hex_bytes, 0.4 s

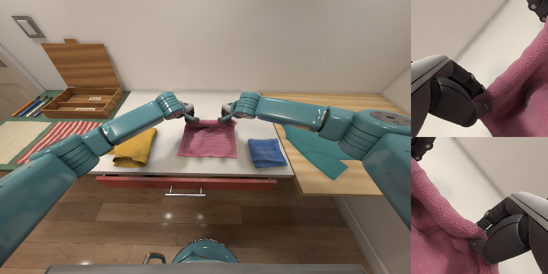R 95 448 470, -2 99 11, -19 -11 98, 0, tips 16 44 122, 21 58 126, 3 55 124. L -74 450 473, 3 99 11, -19 11 -98, 0, tips 17 -43 122, 22 -57 126, 5 -54 124. Base. Head 0 50. Camera 624, 0 77 64, 100 0 0

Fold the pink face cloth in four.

86A65F7357128067FEFFF80680E7EC7FD7F47F780080080082F98F7358F67E77FFFED800800800800800800800800800800800800800800
